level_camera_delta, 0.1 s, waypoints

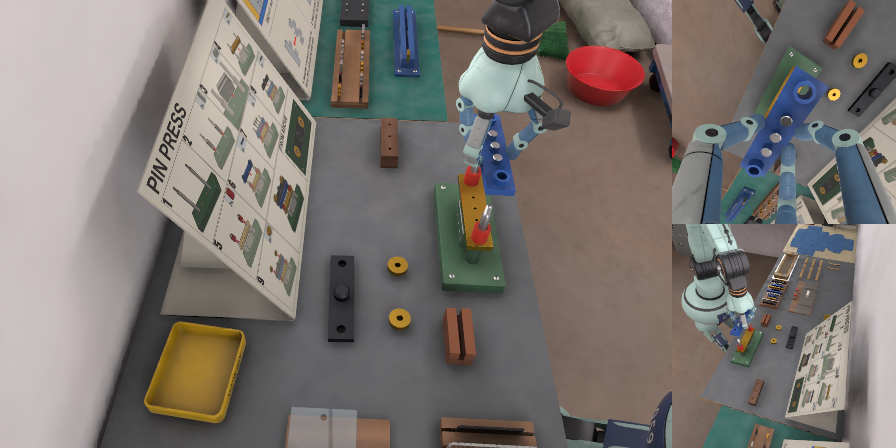R 198 497 527, 5 100 0, -100 5 5, 32, tips 0 -32 147, 14 14 144, -14 14 143. Base. Camera 689, 0 78 63, 100 0 0

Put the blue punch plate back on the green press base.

R500524500500501500485t500519493i493490495m505490496 B499500500
